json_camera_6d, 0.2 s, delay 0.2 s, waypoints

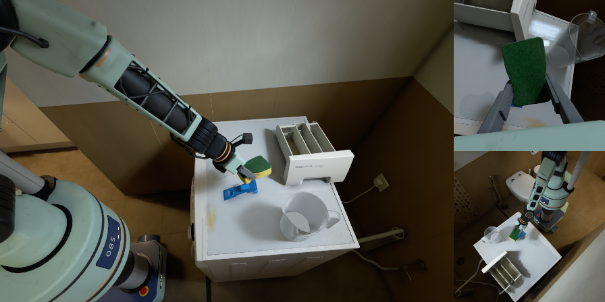R 69 64 652, 60 45 66, 41 53 -74, 49. Camera 733, -2 -59 -81
{"arm": {"position": [0.069, 0.064, 0.652], "rotation": [0.684, -0.717, -0.130, 0.415, 0.530, -0.740], "gripper": 0.049}}

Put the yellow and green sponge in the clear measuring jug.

{"arm": {"position": [0.093, 0.068, 0.624], "rotation": [0.711, -0.697, -0.087, 0.383, 0.488, -0.784], "gripper": 0.048}}
